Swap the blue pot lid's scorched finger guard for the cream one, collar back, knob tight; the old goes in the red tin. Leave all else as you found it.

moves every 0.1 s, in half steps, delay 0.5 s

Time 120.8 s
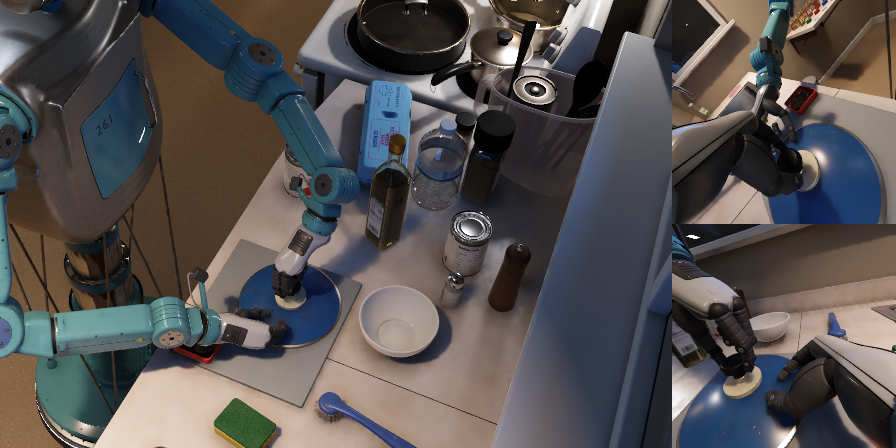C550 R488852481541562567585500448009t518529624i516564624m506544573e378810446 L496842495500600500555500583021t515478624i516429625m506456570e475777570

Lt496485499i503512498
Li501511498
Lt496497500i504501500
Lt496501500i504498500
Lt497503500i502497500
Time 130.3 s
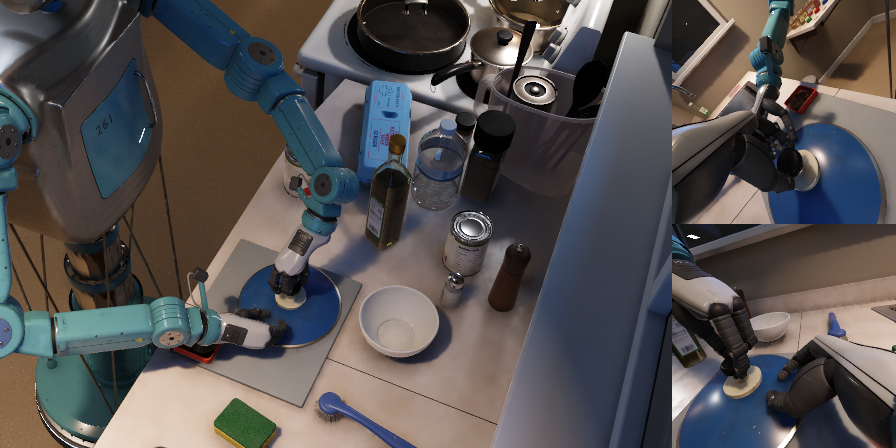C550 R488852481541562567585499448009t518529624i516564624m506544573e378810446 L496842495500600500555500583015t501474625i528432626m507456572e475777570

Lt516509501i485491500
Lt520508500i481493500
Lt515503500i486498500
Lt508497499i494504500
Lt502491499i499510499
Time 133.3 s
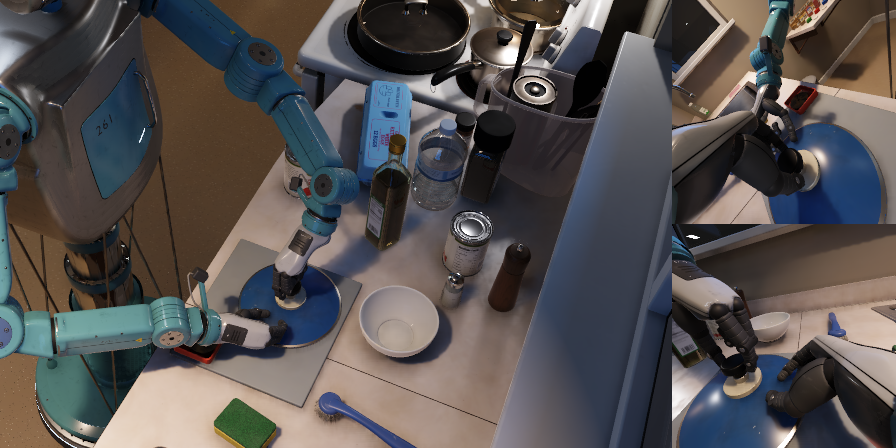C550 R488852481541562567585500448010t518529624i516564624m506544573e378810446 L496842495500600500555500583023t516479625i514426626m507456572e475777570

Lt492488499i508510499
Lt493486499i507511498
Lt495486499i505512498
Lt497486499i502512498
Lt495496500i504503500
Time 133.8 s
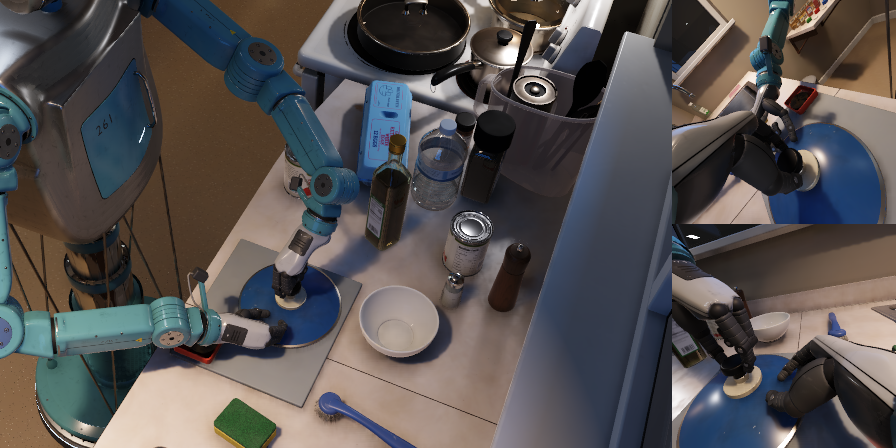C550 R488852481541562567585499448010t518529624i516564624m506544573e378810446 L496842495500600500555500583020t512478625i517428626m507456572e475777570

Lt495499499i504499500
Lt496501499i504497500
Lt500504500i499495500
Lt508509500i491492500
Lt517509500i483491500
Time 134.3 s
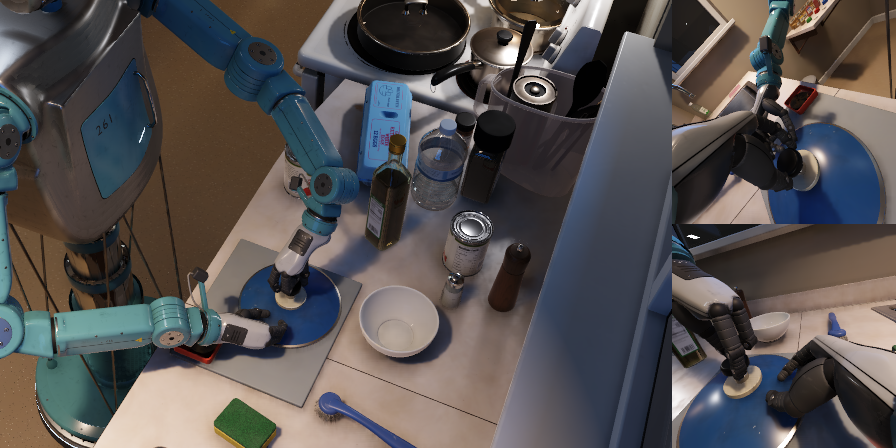C550 R488852481541562567585499448010t518529624i516564624m506544573e378810446 L496842495500600500555500583012t499472625i531434626m507456572e475777570

Lt519507500i481494500
Lt514502500i488499500
Lt506496500i495506500
Lt502490499i500510499
Lt501489499i501511499
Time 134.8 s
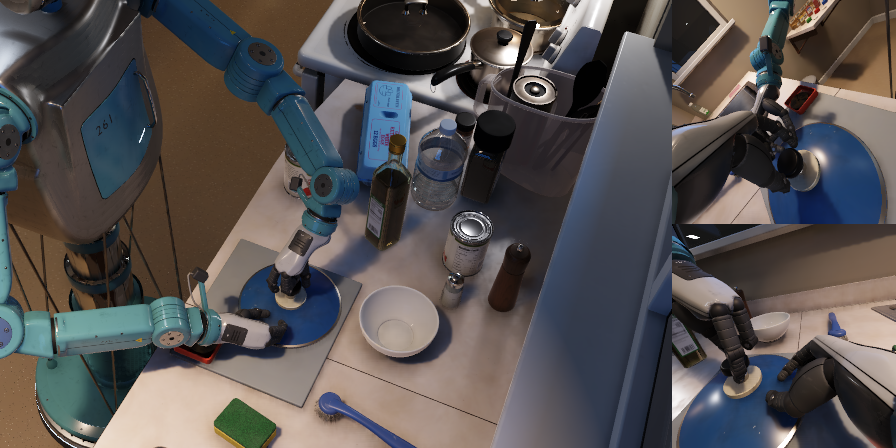C550 R488852481541562567585500448010t518529624i516564624m506544573e378810446 L496842495500600500555500583017t497475625i532429626m507456572e475777570

Lt498491499
Lt497491499i503508499
Lt495491498i505508498
Lt493490498i507509498
Lt492488498i507510498
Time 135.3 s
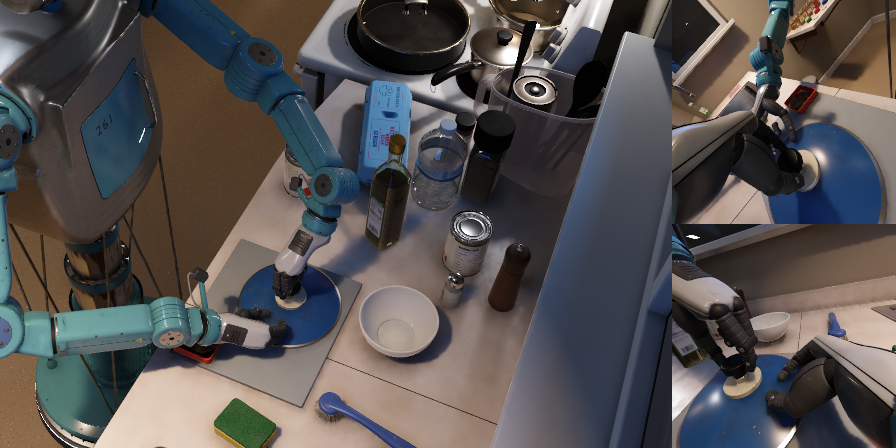C550 R488852481541562567585500448010t518529624i516564624m506544573e378810446 L496842495500600500555500583022t516478625i514427626m507456571e475777570

Lt493487499i507511498
Lt494486499i506512498
Lt496486499i504512498
hold
Lt495498499i503500500
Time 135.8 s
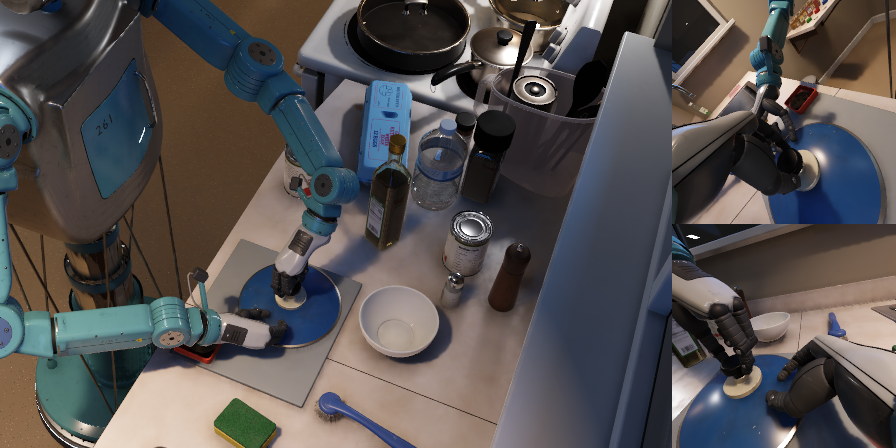C550 R488852481541562567585499448010t518529624i516564624m506544573e378810446 L496842495500600500555500583020t509477625i521429626m507456572e475777570

Lt495501499i504497500
Lt497503500i502496500
Lt505507501i495493500
Lt514509501i486491500
Lt520508500i481492500
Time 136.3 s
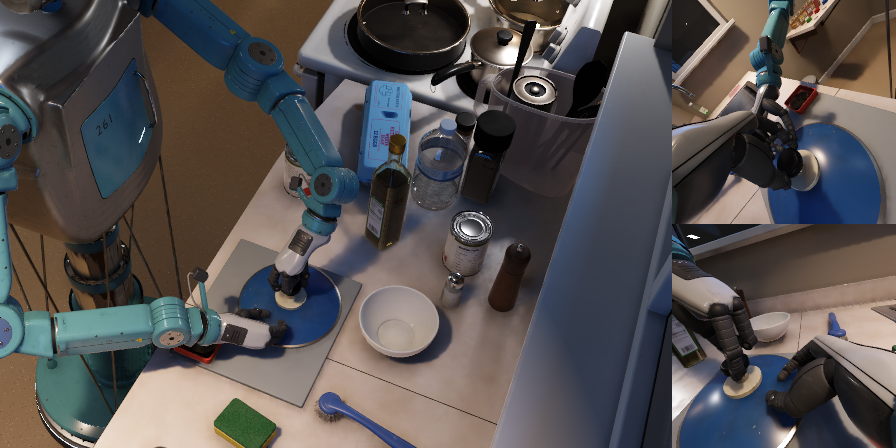C550 R488852481541562567585499448010t518529624i516564624m506544573e378810446 L496842495500600500555500583010t498471625i532435625m507456572e475777570

Lt516504499i485497500
Lt509498499i492503500
Lt503492499i498509499
Lt501489499i501511499
Lt498491499
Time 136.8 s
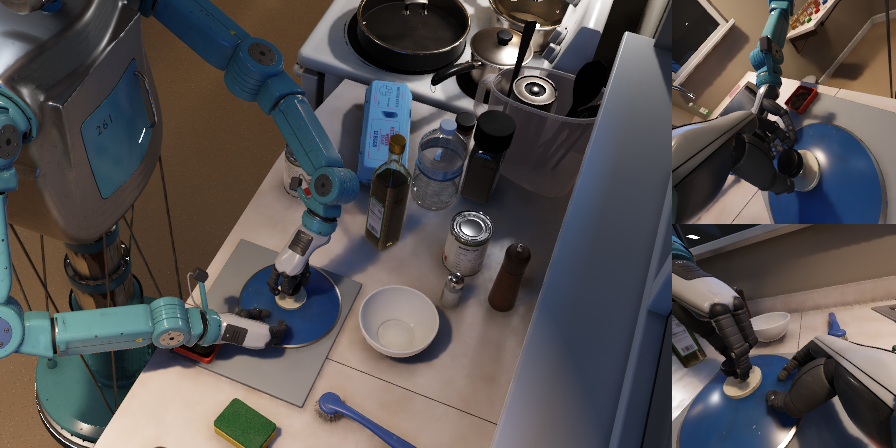C550 R488852481541562567585499448010t518529624i516564624m506544573e378810446 L496842495500600500555500583022t504478625i525425626m507456572e475777570

Li502508499
Lt496491499i504508499
Lt494490499i506509499
Lt492489498i507509498
Lt492488499i507510498
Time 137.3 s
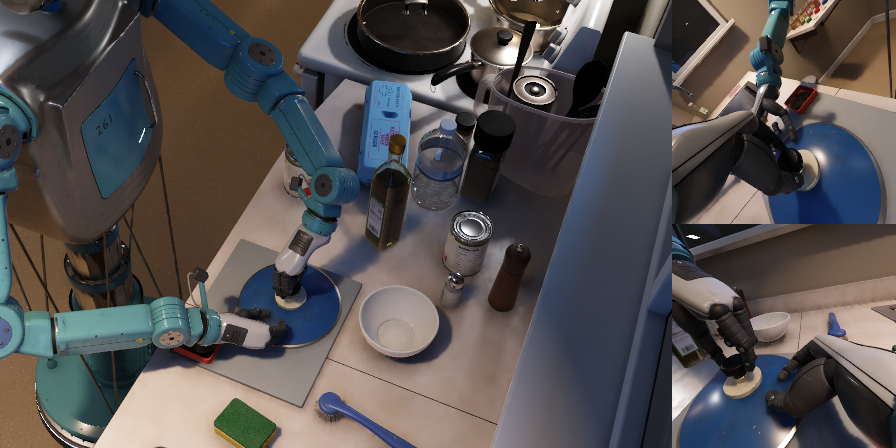C550 R488852481541562567585500448010t518529624i516564624m506544573e378810446 L496842495500600500555500583021t516478625i514428626m507456571e475777570

Lt493486499i506511498
Lt495486499i504512498
Lt498486499i503511498
Lt496497500i504502500
Lt495500499i504498500
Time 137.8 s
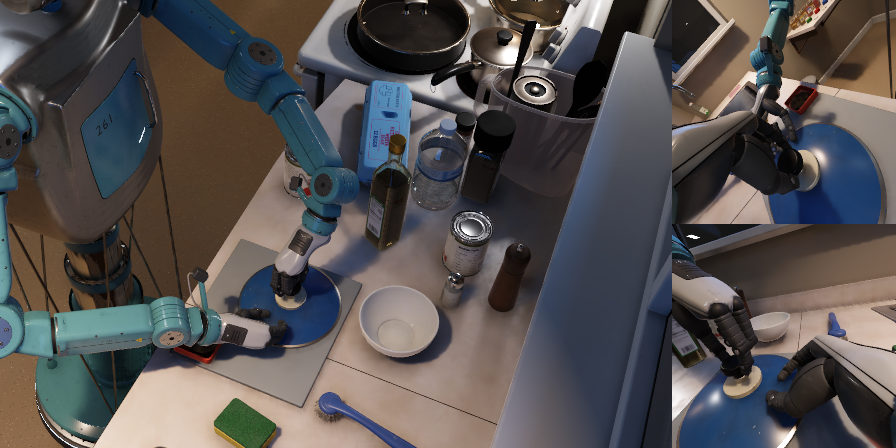C550 R488852481541562567585499448010t518529624i516564624m506544573e378810446 L496842495500600500555500583019t507477625i522430626m507456572e475777570

Lt496502499i503497500
Lt501505500i498494500
Lt511509500i490491500
Lt519509500i483491500
Lt519507500i483495500
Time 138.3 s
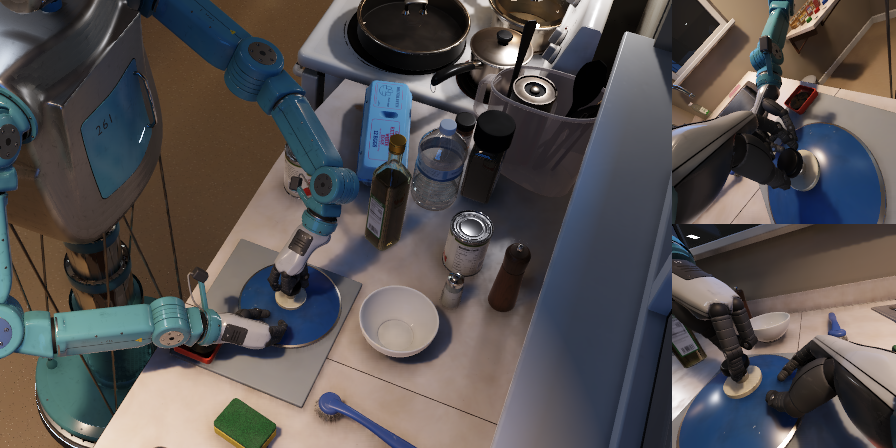C550 R488852481541562567585499448010t518529624i516564624m506544573e378810446 L496842495500600500555500583011t496471625i533435626m507456572e475777570

Lt512501500i489501500
Lt505494500i496507500
Lt501490499i500511499
Lt498490499i501510499
hold
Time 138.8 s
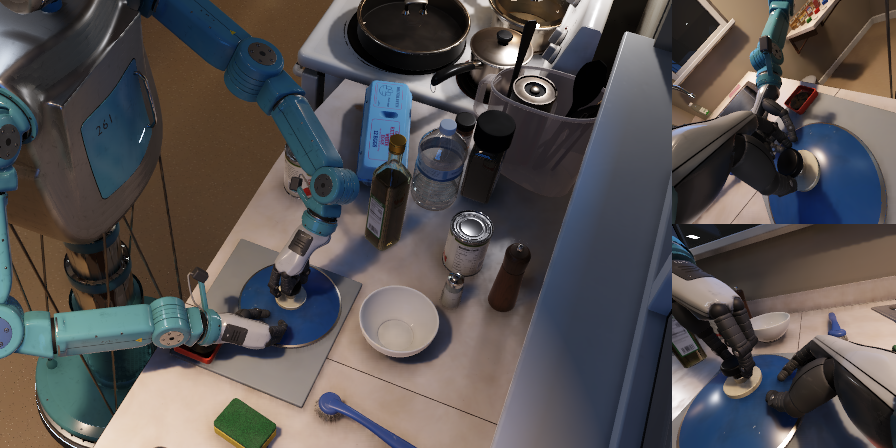C550 R488852481541562567585499448010t518529624i516564624m506544573e378810446 L496842495500600500555500583025t508479625i521424626m507456572e475777570

Lt496491499i503508499
Lt494490498i505508498
Lt493489498i507509498
Lt492488498i507510498
Lt493487499i507511498
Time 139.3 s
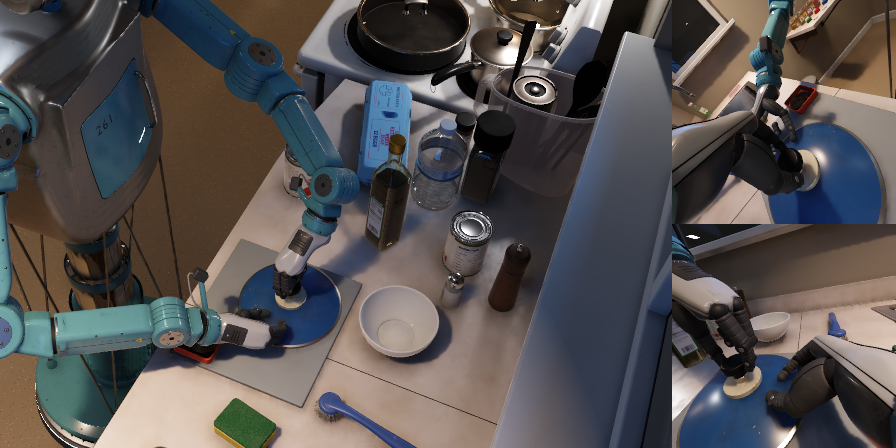C550 R488852481541562567585499448010t518529624i516564624m506544573e378810446 L496842495500600500555500583021t515478625i514428626m507456572e475777570

Lt494486499i505512498
Lt496486499i503512498
Lt495495500i504503500
Lt495499499i504500500
Lt495501499i504497500
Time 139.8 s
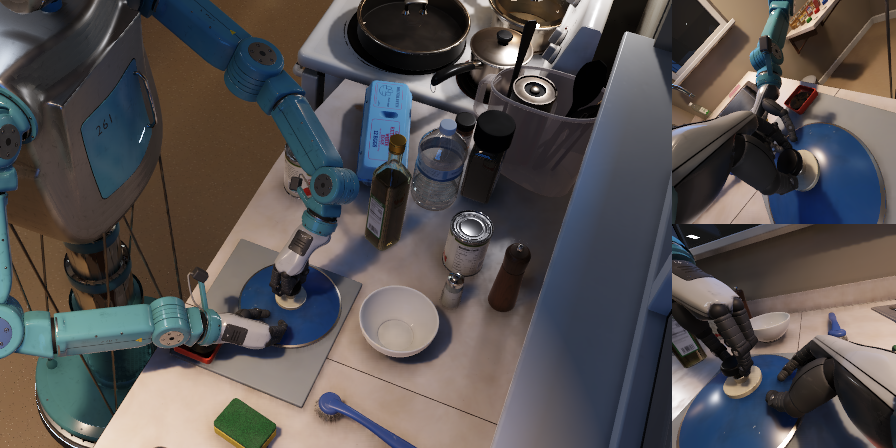C550 R488852481541562567585499448010t518529624i516564624m506544573e378810446 L496842495500600500555500583018t506476625i524430626m507456572e475777570

Lt499504500i501495500
Lt507508500i493492500
Lt516509500i485491500
Lt520508500i481493500
Lt515503500i486498500
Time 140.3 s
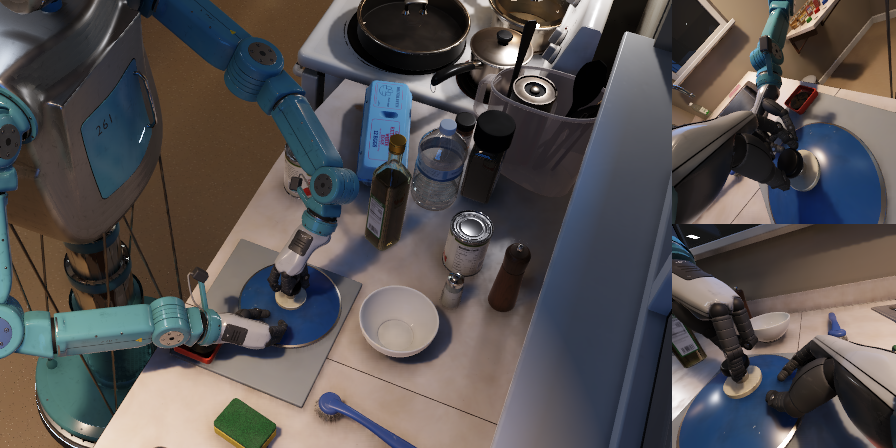C550 R488852481541562567585499448010t518529624i516564624m506544573e378810446 L496842495500600500555500583011t495471624i533434626m507456572e475777570

Lt508497500i494505500
Lt502491499i499510499
Lt501489499i501511499
Lt498491499
Lt497491499i502508499
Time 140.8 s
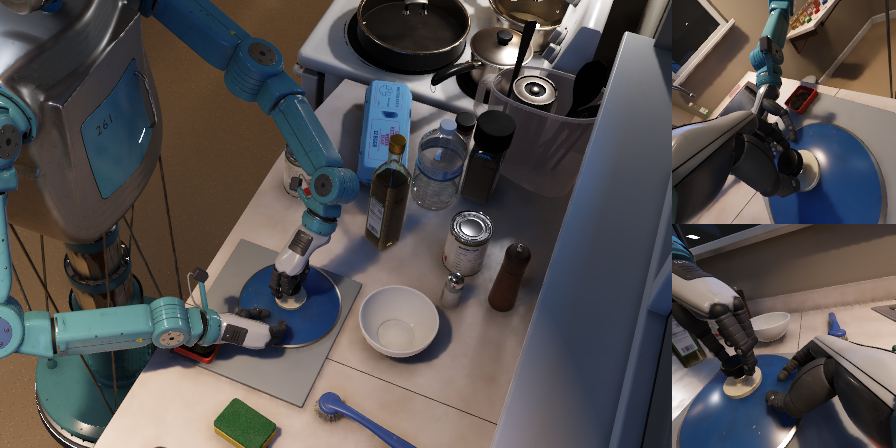C550 R488852481541562567585499448010t518529624i516564624m506544573e378810446 L496842495500600500555500583026t512481625i518423626m507456572e475777570

Lt495491498i504508498
Lt493490498i506509498
Lt493488498i508510498
Lt493487499i508511499
Lt493486499i506512498
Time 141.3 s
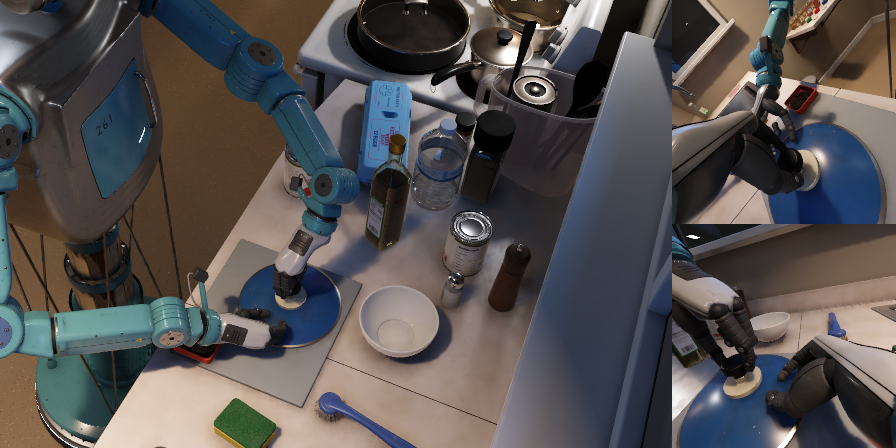C550 R488852481541562567585499448010t518529624i516564624m506544573e378810446 L496842495500600500555500583021t515478625i514428626m507456571e475777570

Lt496486499i504512498
Lt498487499
Lt496497500i504501500
Lt495501499i504498500
Lt496502499i503496500
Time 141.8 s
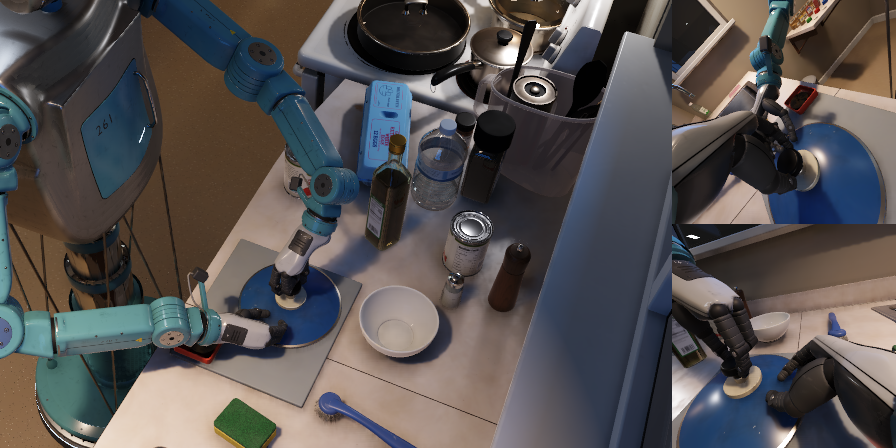C550 R488852481541562567585499448010t518529624i516564624m506544573e378810446 L496842495500600500555500583017t504475625i526431626m507456572e475777570

Lt503506500i497493500
Lt512509500i488491500
Lt519509500i481492500
Lt518505500i484496500
Lt511500500i491502500
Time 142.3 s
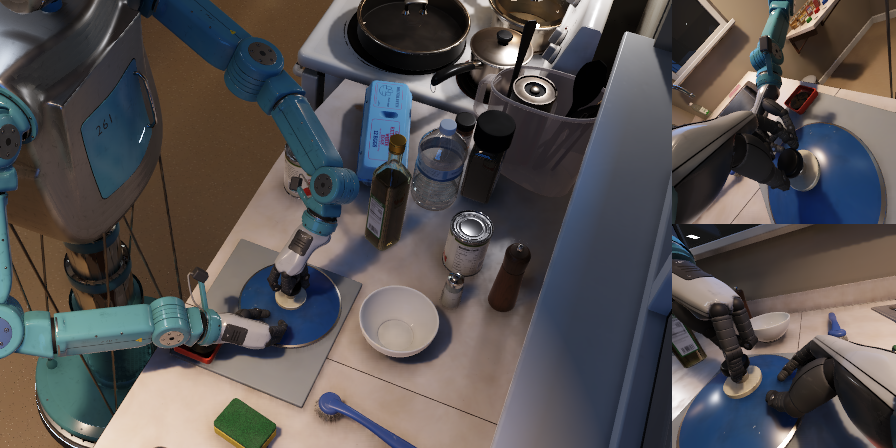C550 R488852481541562567585499448010t518529624i516564624m506544573e378810446 L496842495500600500555500583011t495471624i534434626m507456572e475777570

Lt504493499i497508499
Lt501489499i500511499
Lt498490499i501509499
Li502508499
Lt496491499i504508499
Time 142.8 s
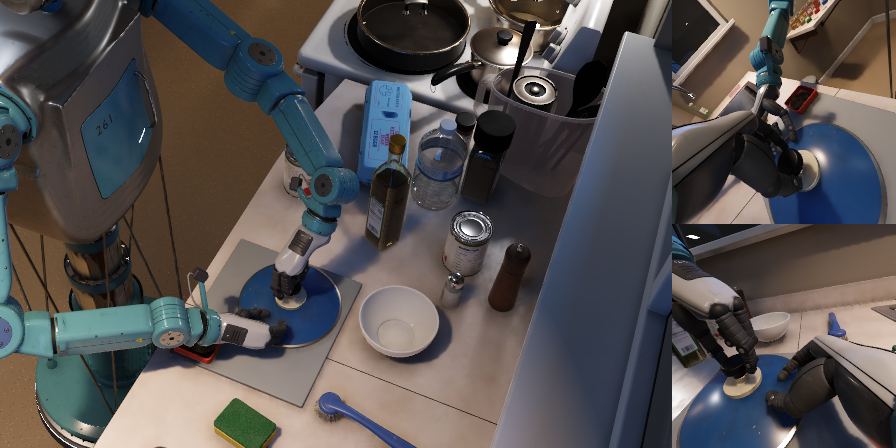C550 R488852481541562567585499448010t518529624i516564624m506544573e378810446 L496842495500600500555500583026t514481625i516423626m507456572e475777570

Lt494490499i505509499
Lt493489498i507509498
Lt492488498i507510498
Lt493486499i507511498
Lt495486499i505512498
Lt497486499
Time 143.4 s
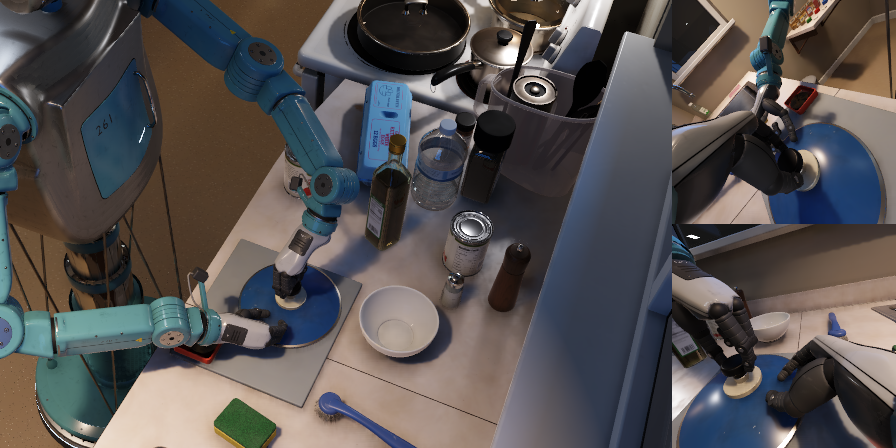C550 R488852481541562567585499448010t518529624i516564624m506544573e378810446 L496842495500600500555500583021t514478625i516428626m507456571e475777570

Lt496496500i504502500
Lt495500499i504499500
Lt495501499i504497500
Lt500504500i500495500
Lt509508500i492492500
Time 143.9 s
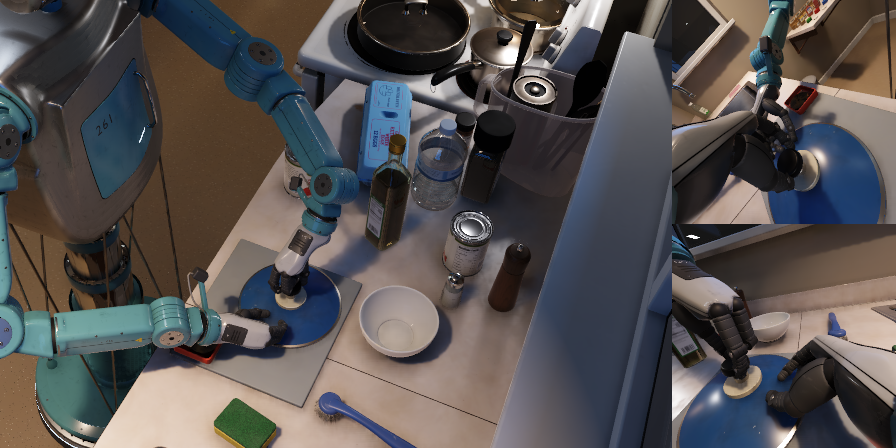C550 R488852481541562567585499448010t518529624i516564624m506544573e378810446 L496842495500600500555500583014t501473625i529433626m507456572e475777570

Lt517509500i483491500
Lt519508500i481494500
Lt513502500i487499500
Lt507496500i495506500
Lt502490499i500510499
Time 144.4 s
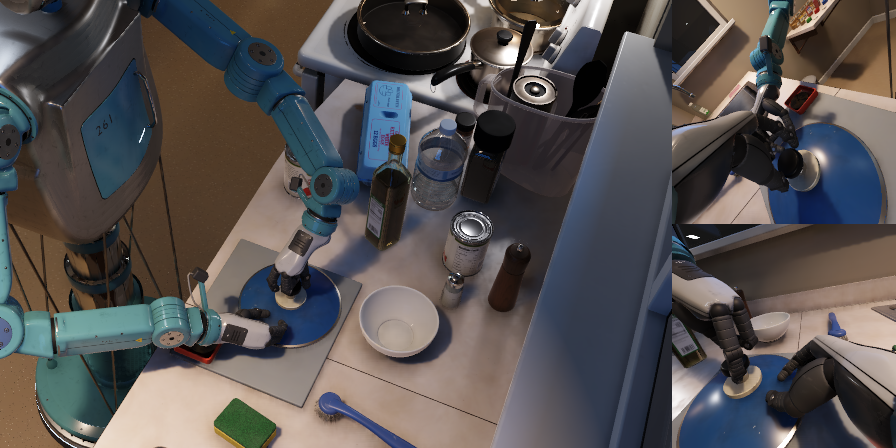C550 R488852481541562567585499448010t518529624i516564624m506544573e378810446 L496842495500600500555500583014t494473624i535432626m507456572e475777570

Lt501489499i501511499
Lt498491499i501508499
Lt497491499i503508499
Lt495491498i505508498
Lt493490498i507509498
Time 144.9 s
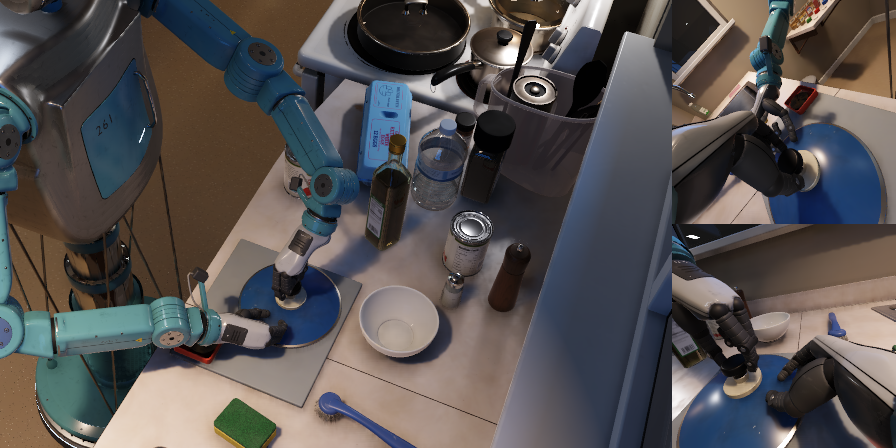C550 R488852481541562567585499448010t518529624i516564624m506544573e378810446 L496842495500600500555500583024t515480625i514425626m507456572e475777570

Lt492488498i507510498
Lt493487499i507511499
Lt494486499i505512498
Lt496486499i504512498
Lt498487499
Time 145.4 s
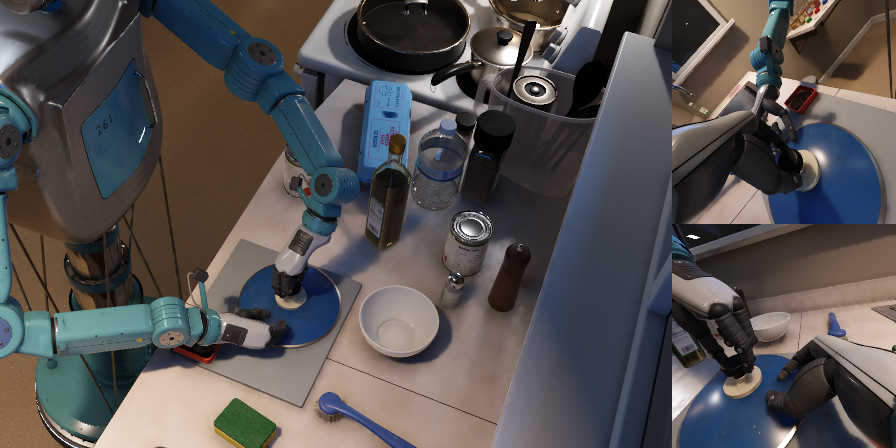C550 R488852481541562567585499448010t518529624i516564624m506544573e378810446 L496842495500600500555500583020t512478625i518428626m507456572e475777570

Lt495498500i504500500
Lt495501499i504497500
Lt498503500i502495500
Lt505507500i495492500
Lt514510500i486491500
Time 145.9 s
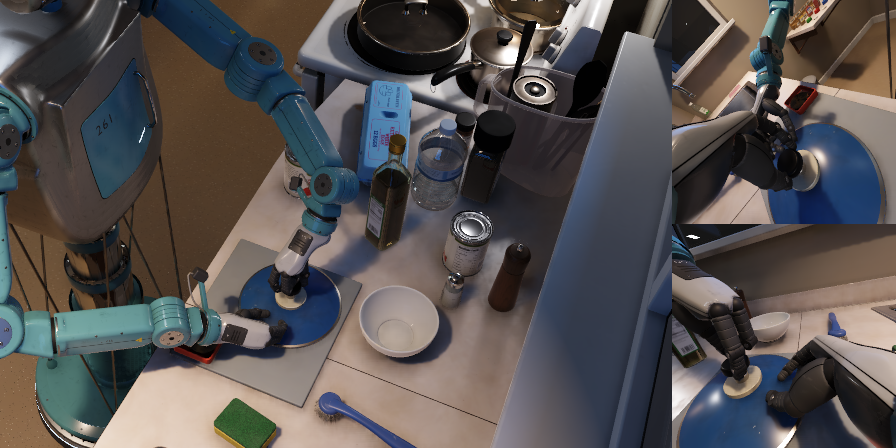C550 R488852481541562567585499448010t518529624i516564624m506544573e378810446 L496842495500600500555500583012t499472625i531435626m507456572e475777570

Lt519509500i481493500
Lt516504500i485497500
Lt509498500i492503500
Lt504492499i499509499
Lt501489499i501511499
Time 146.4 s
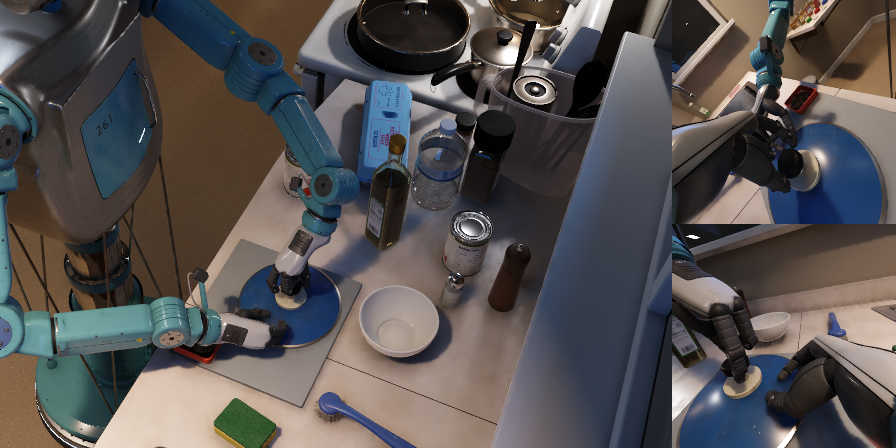C550 R488852481541562567585499448010t518529624i516564624m506544573e378810446 L496842495500600500555500583018t497475625i531428626m507456572e475777570

Lt498490499i501509499
Li502508499
Lt496491498i504508498
Lt494490498i506509498
Lt493489498i507509498
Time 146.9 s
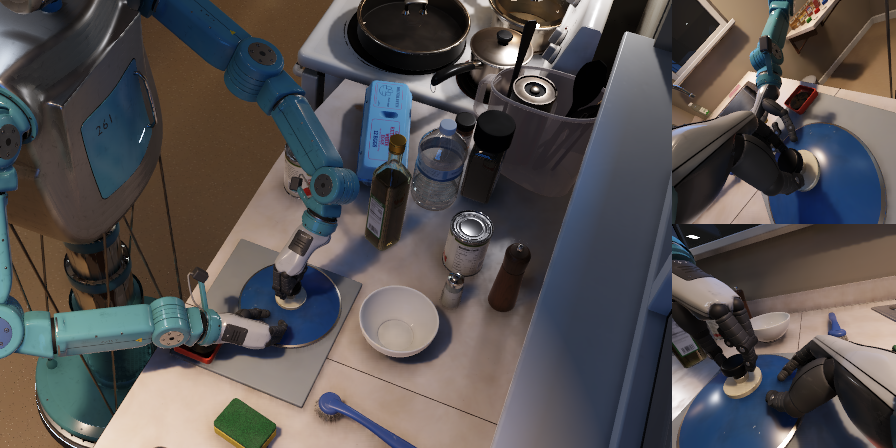C550 R488852481541562567585499448010t518529624i516564624m506544573e378810446 L496842495500600500555500583022t516478625i514428625m507456571e475777570

Lt492488499i507510499
Lt493486499i506511499
Lt495486499i505512498
Lt497486499i502511498
Lt496497500i504502500
Lt495500499i504498500
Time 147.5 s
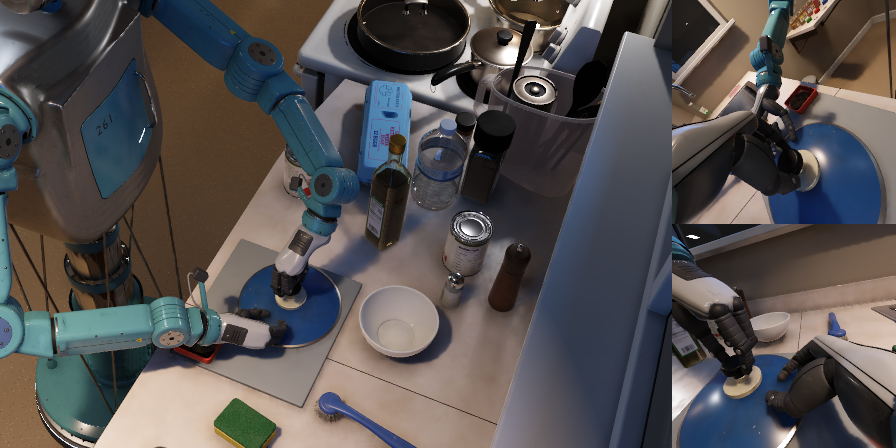C550 R488852481541562567585499448010t518529624i516564624m506544573e378810446 L496842495500600500555500583020t509477625i521429626m507456572e475777570

Lt496502499i503496500
Lt501505500i498494500
Lt511509500i490491500
Lt519509500i483492500
Lt519507500i483494500
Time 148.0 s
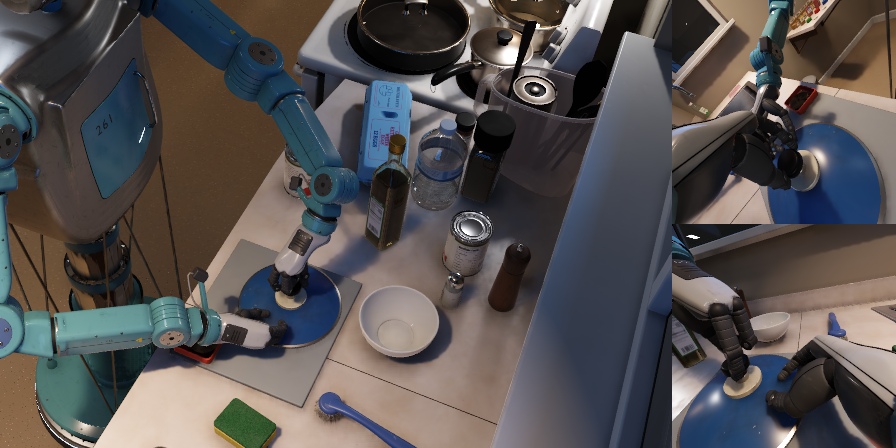C550 R488852481541562567585499448010t518529624i516564624m506544573e378810446 L496842495500600500555500583010t497471625i532435626m507456572e475777570

Lt512501500i489501500
Lt505494499i496507499
Lt501489499i500511499
Lt498490499i501510499
hold
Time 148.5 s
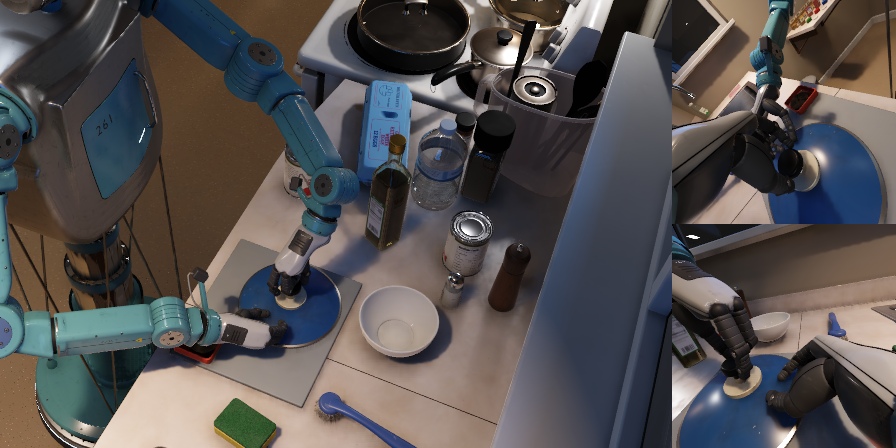C550 R488852481541562567585499448010t518529624i516564624m506544573e378810446 L496842495500600500555500583025t508480625i521424626m507456572e475777570

Lt497491499i503508499
Lt495491499i504508499
Lt493490498i506509498
Lt493489498i507509498
Lt493488498i506510498
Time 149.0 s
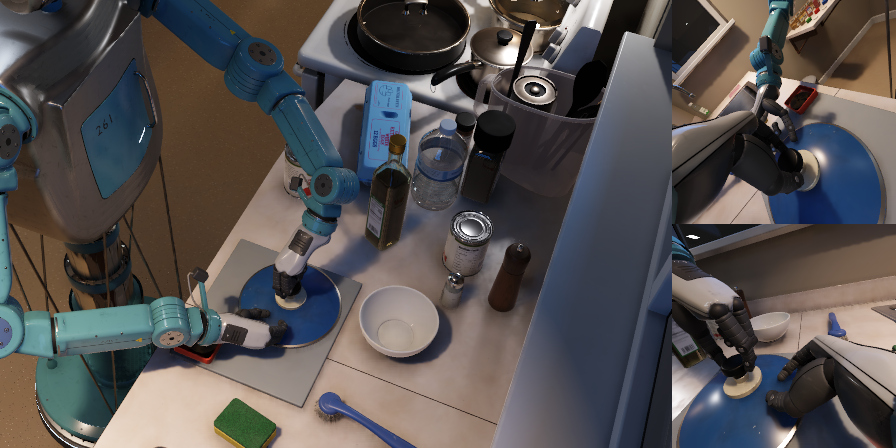C550 R488852481541562567585499448010t518529624i516564624m506544573e378810446 L496842495500600500555500583021t515478625i514428626m507456572e475777570

Lt495487499i505510498
Lt496487499i503510498
Lt499490500i501508499
Lt499494500i501504500
Lt497500500i503499500
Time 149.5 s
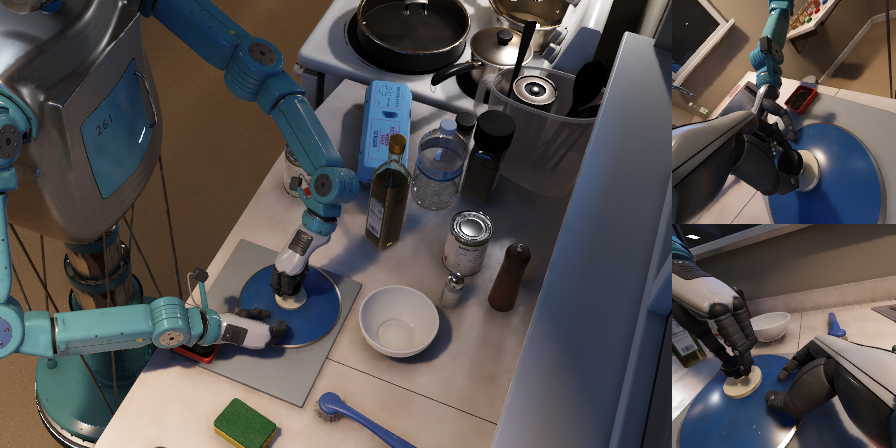C550 R488852481541562567585499448010t518529624i516564624m506544573e378810446 L496842495500600500555500583019t507477625i523430626m507456572e475777570

Lt495502500i503496500
Lt499504500i500495500
Lt506506500i493493500
L500500500t513507500i487493500
Lt515506499i486495500
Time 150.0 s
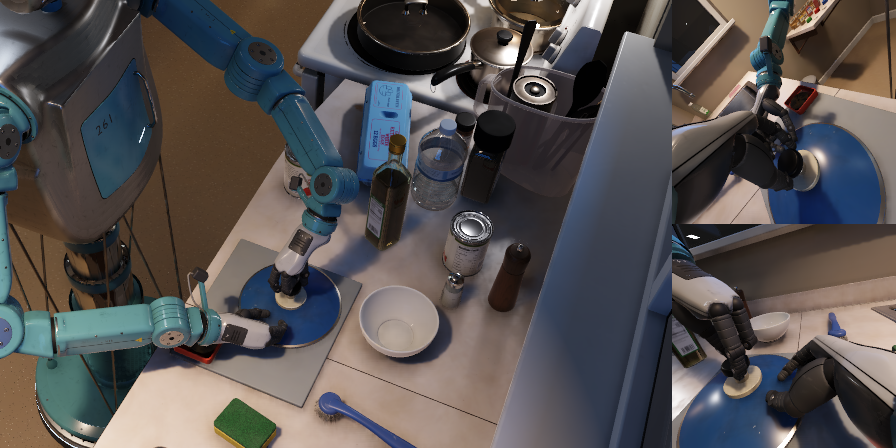C550 R488852481541562567585499448010t518529624i516564624m506544573e378810446 L496842495500600500555500583014t499473625i531433626m507456572e475777570

Lt499499500i501501500
Lt504501500i497500500m500500502
Lt505502499i496500499m500501503
Li495499500
Li497500499
